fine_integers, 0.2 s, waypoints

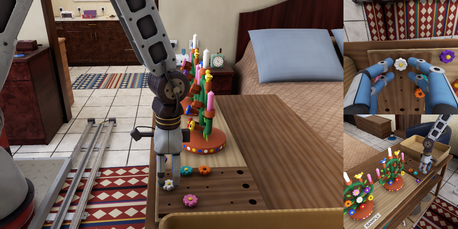R 660 140 68, -1 0 -100, 0 100 0, 30, tips 18 -23 147, 18 23 147, -18 23 147, -18 -23 147. Base. Camera 652 -433 512, 3 90 -42, 100 -4 -1
65997,14046,6777,-41,-31332,44,3034,1828,-2333,14651,1842,2302,14654,-1842,2321,14670,-1842,-2337,14675,0,0,0

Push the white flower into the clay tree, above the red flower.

66052,14073,6421,-49,-31352,46,3066,1826,-2338,14649,1842,2287,14636,-1842,2264,14652,-1842,-2275,14666,6,9,0
